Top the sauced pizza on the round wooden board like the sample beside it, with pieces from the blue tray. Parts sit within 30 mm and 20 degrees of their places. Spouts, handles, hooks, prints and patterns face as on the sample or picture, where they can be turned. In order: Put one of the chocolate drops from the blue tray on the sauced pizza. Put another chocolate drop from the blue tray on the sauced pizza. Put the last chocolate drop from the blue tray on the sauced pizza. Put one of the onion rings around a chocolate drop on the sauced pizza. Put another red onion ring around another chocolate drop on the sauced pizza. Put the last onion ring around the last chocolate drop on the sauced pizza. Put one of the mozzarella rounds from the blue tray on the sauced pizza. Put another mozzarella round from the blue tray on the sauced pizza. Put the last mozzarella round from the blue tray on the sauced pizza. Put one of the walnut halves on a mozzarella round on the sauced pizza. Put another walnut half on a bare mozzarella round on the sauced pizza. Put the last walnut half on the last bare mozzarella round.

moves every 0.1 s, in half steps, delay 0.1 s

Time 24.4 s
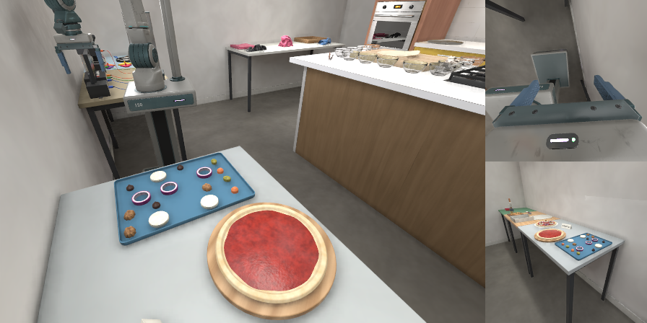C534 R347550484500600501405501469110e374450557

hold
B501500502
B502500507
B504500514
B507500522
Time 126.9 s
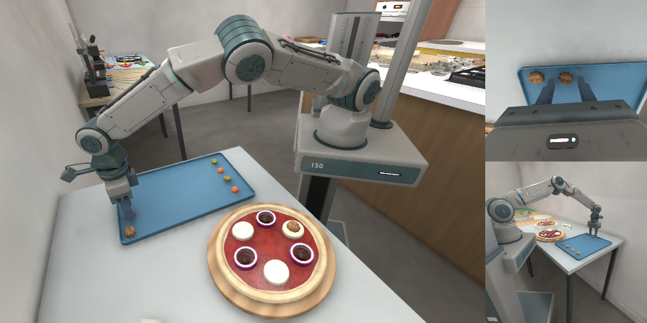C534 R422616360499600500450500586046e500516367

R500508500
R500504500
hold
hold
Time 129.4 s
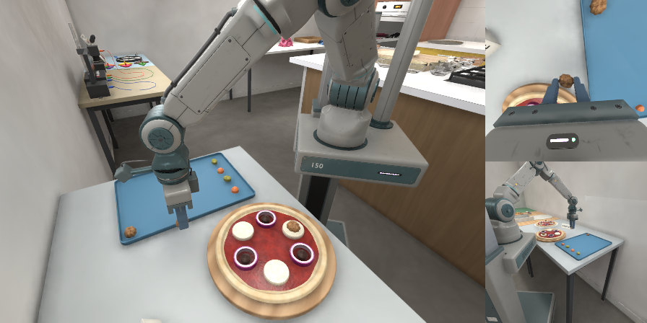C534 R468601339499600500465500594030e535486353

R602502451500508500500e571480478
R602502451500510500500e574482480
R603500452500510500500e571484485
R600500452498510499500e568488489
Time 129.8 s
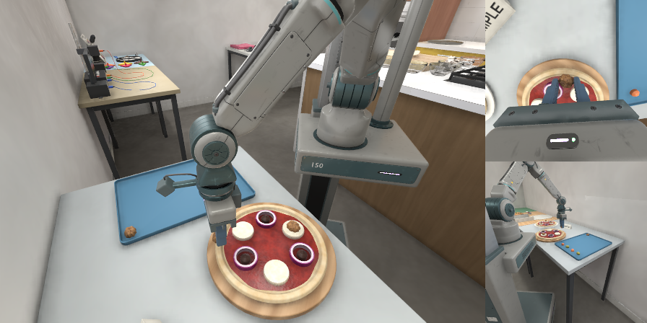C534 R491601328499600500472499596030e551481349

R599504454499508497500
R594510455501508498500
R571518466500510500500
R545524480498508499500
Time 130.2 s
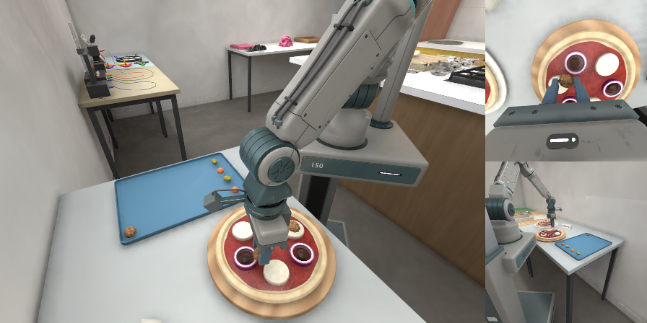C534 R512602318499600501479499598030e565479346

R520516492498504499500
R505506496500502500500
hold
hold
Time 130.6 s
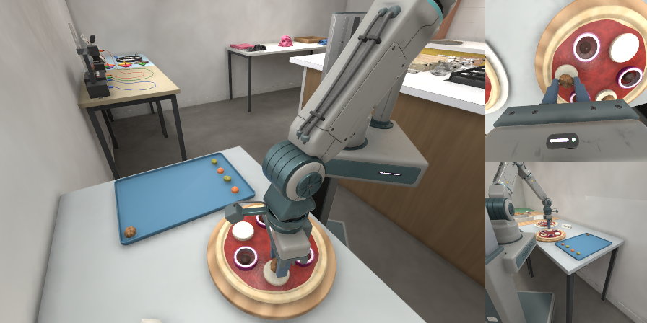C534 R518606315499600500483500598030e568480344

R499506502
R499514502499498497500
R499518502
R497516501
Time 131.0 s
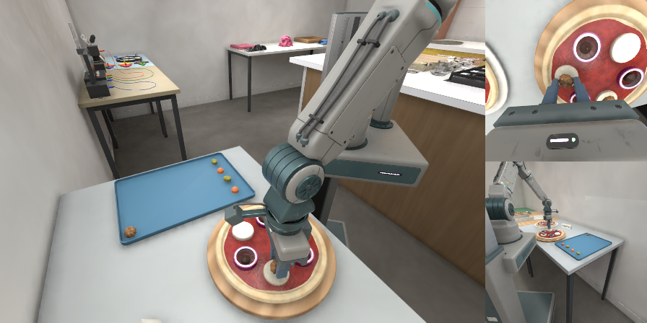C534 R518607315500600500482500598030e567481344

R500512500
R500506500500500500512
R500504500
hold
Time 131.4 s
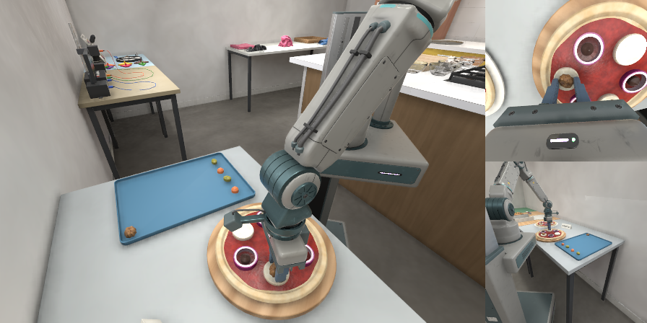C534 R518610315501600500482500598042e566483343

R500500500
R500496500
R499482502
R492466504
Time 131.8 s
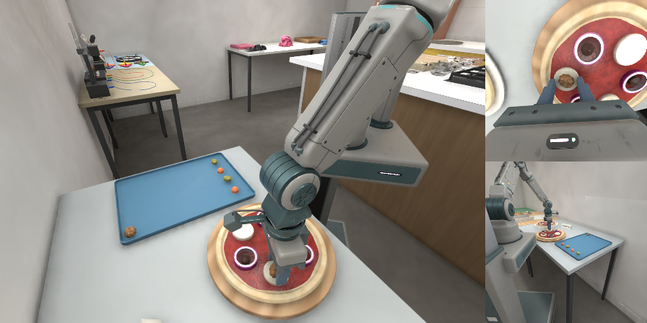C534 R518610315501600500482500598042e566483343

R462458513499498502500
R427462525500494500500
R403478533500492500500
R396492535500492500500
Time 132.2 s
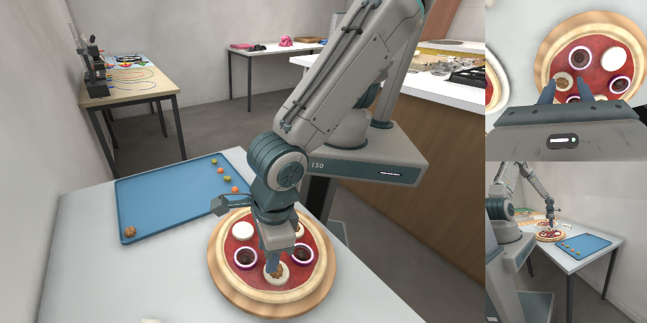C534 R510602318500600500480500598042e563479346

R396498535500492500500e434522501
R393500536500492500500
R393500536502492501500
R395500537502492501500
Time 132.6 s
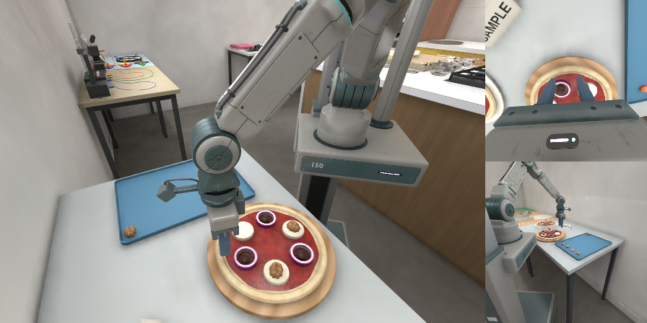C534 R487601326501600500474501597042e548483348

R395500537500492500500
R395500537499490502500
R393500536499490502500
R396500535500492500500
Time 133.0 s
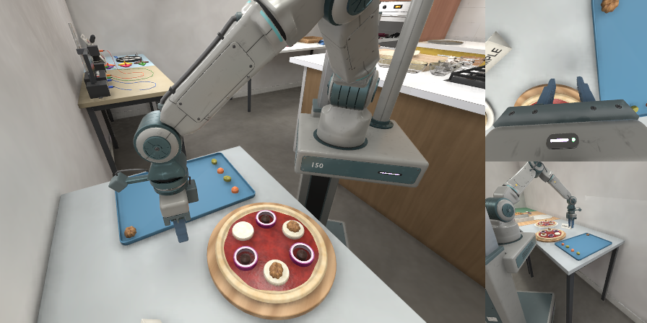C534 R464601334500600500468500595042e533490351

R396502535500492500500
R396506535499492502500e431556523
R401522534499492502500
R414540531500492500500
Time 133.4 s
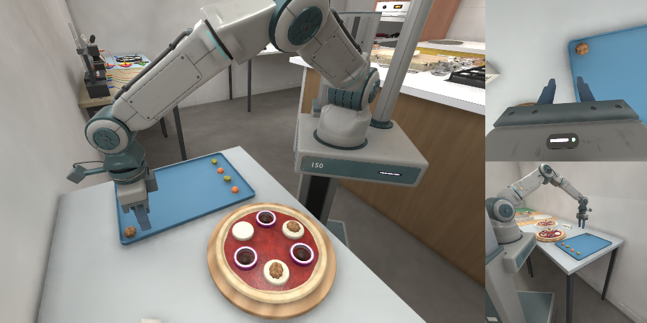C534 R441602342501600500462500592042e517500356

R443548519500492500500
R474544509501492503500
R494526501
hold
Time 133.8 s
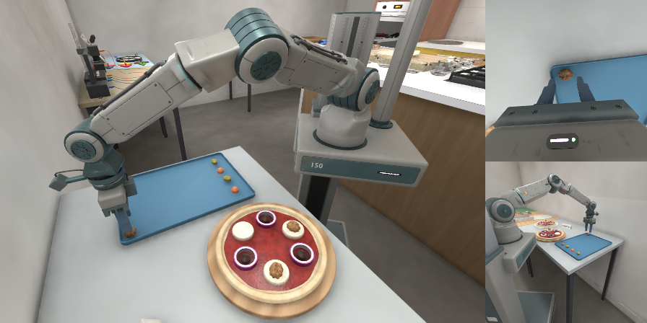C534 R428611346501600500456500590042e506513360

hold
hold
hold
hold
R501510498
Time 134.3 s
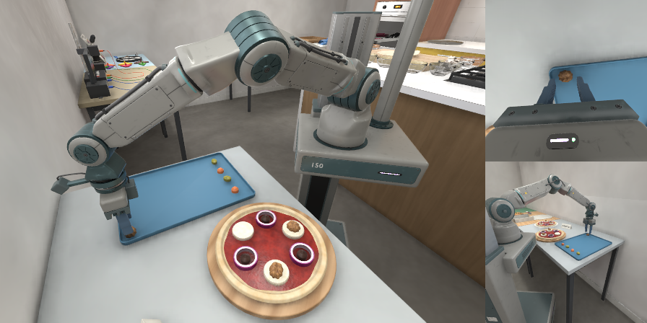C534 R428612346500600500456500590042e506514360

R501522498498500499500
R499528497
R498524499
R501516498
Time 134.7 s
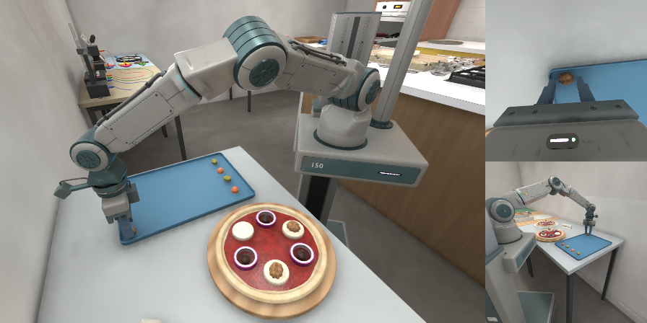C534 R428616346500600499456501590042e505516360

R502510501
hold
R500500500
R500498500500500500487
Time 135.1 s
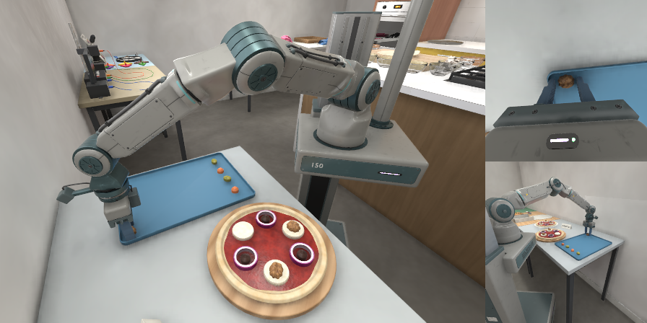C534 R428618346500600499456501590042e504518360

hold
R500500500
hold
R500498500
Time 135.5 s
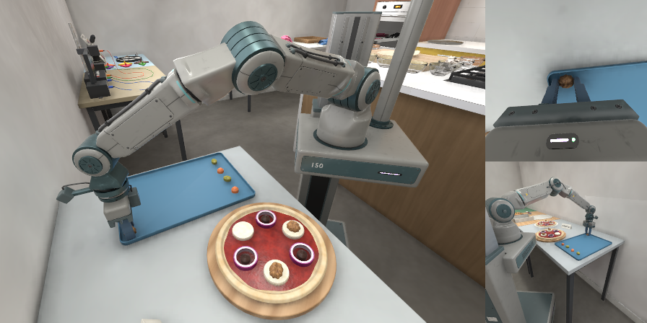C534 R428618346500600499456501590030e504517360

R500484500
R503466499500502500500
R516442499500510500500
R533428498500520500500
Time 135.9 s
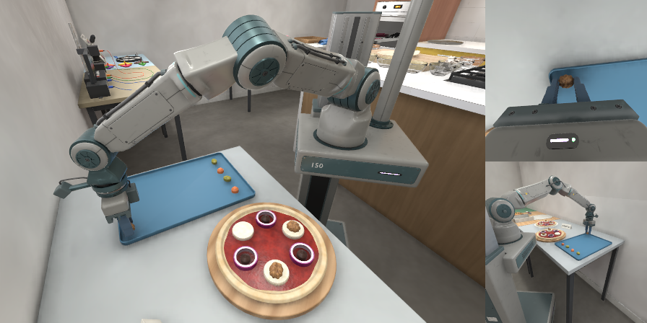C534 R429613346500600499457501590030e505515360

R560436497500526500500
R584456497501528498500e570426475
R598478495501528498500e575434472
R602492492500528500500e572442476
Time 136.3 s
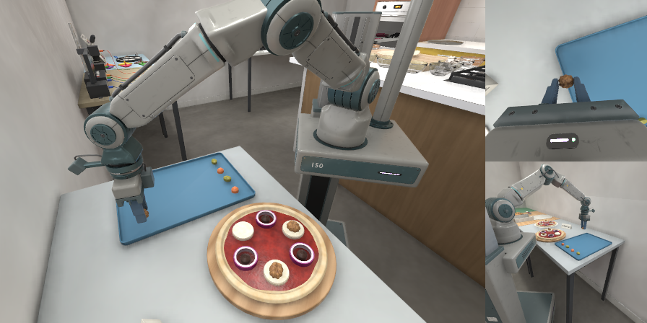C534 R443601345500600499475501597030e516500357

R603498495500528500500e570448483
R603500495501528498500e571454485
R603500495501528498500e568458489
R604500493501528498500e569462491
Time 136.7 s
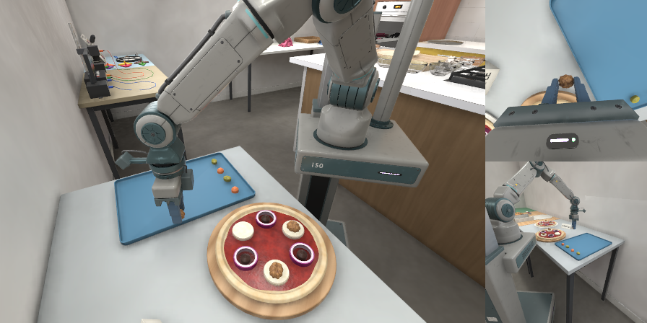C534 R465601344500600500496500600030e532488353

R603500495500528500500e569464494
R603502495500528500500e568466496
R601504494499528497500e563472497
R593510496499528497500
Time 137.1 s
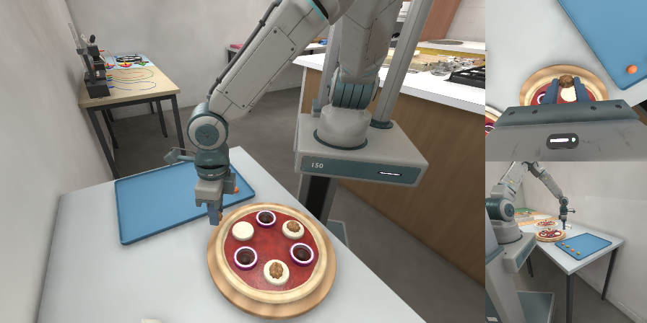C534 R488601342500600500518500598030e547480351

R568518496500528500500
R543522498500526500500
R518514498
R504506501501504498500
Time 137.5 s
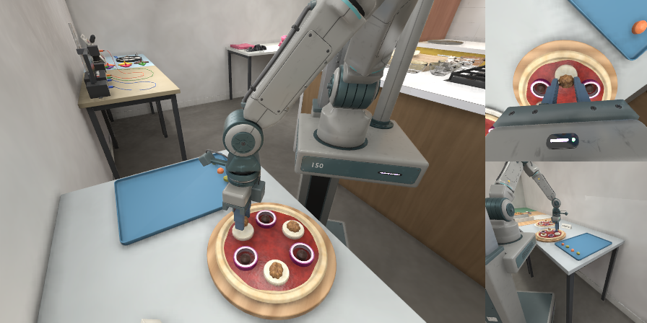C534 R501605342500600499536501593030e556477350

R500500500
hold
R498500499
R500508500
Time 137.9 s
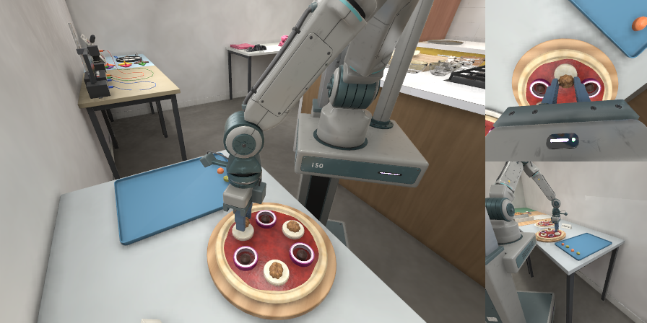C534 R501605342500600500537500593030e556478349

R500518500
R500520500
R498518499499500502500
R500514500
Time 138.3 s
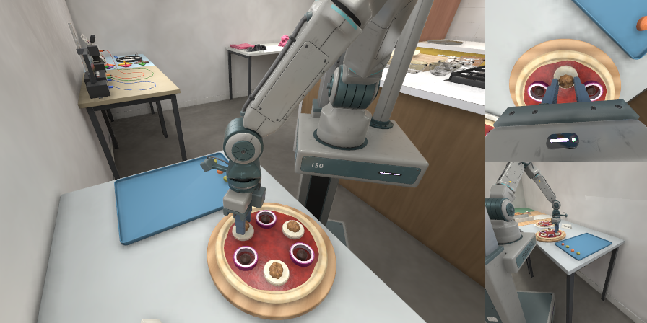C534 R501608342500600500537500593030e555480348

R500508500500500500513
R500504500
hold
hold
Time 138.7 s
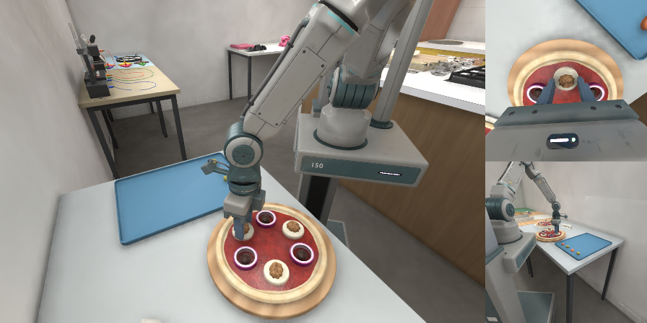C534 R501610342500600500537500593043e554481348

R500496500
R500486500
R500470500
R503446499
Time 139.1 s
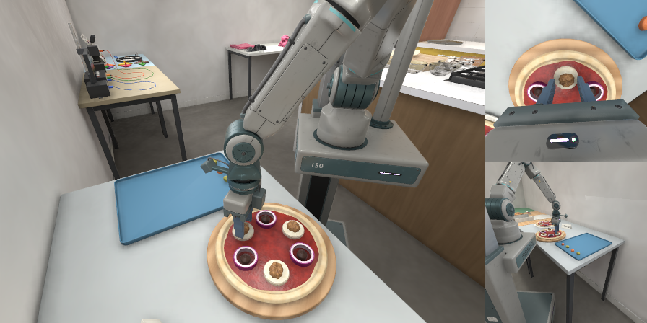C534 R501608342500600500537500593043e554480348

R508424496500500500540
R518412491500500500540
R528410483500500500540
R540418477500500500513
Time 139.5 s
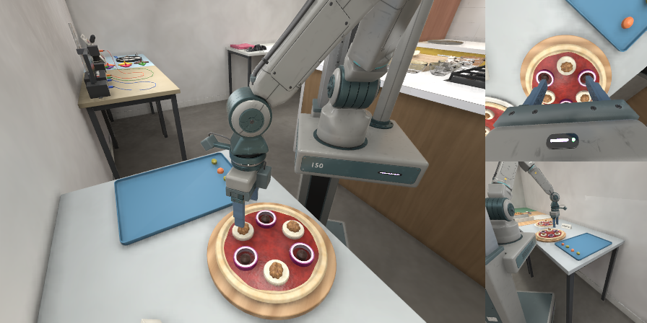C534 R504591340500600499537501593086e563472355

R545428473e561470535
R537446477
R526464484
R512482493
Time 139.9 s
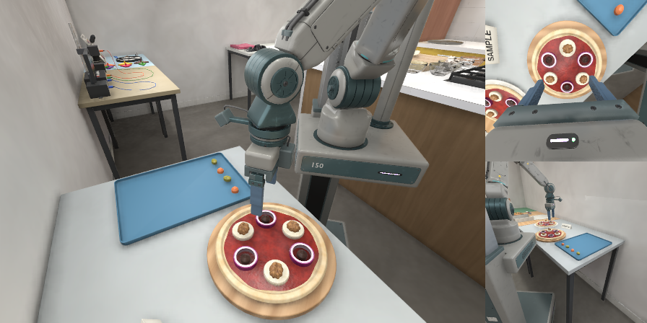C534 R512577335500600499537501593090e575465363

hold
R501500498
hold
hold
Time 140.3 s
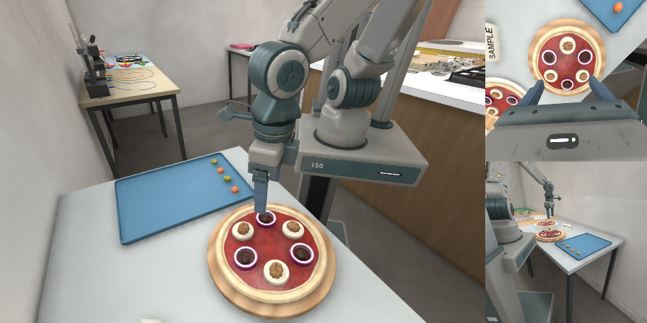C534 R513576334500600500537500593090e577464364

hold
hold
hold
hold
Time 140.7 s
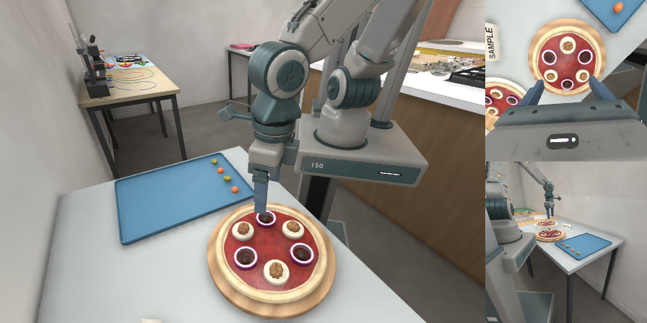C534 R513576334500600500537500593090e577464364

hold
hold
hold
hold
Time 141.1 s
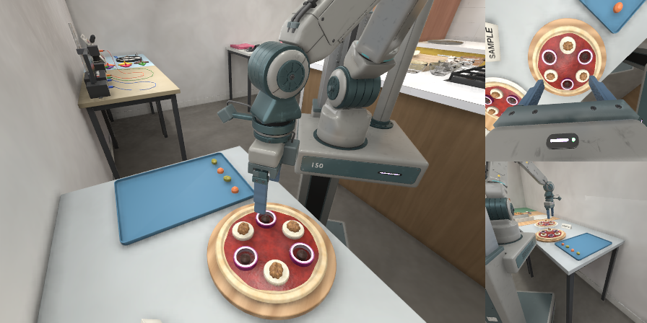C534 R513576334500600500537500593090e577464364

done
